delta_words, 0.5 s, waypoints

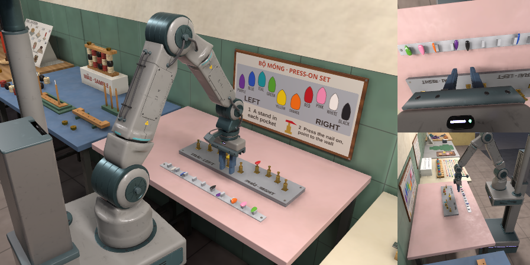R 100 683 1086, 0 100 0, -72 0 69, 30. Base. Camera 1581, 0 45 89, 100 -1 0

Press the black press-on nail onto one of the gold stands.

R left 50 down 31 near 31 tipaway 0 B500500500
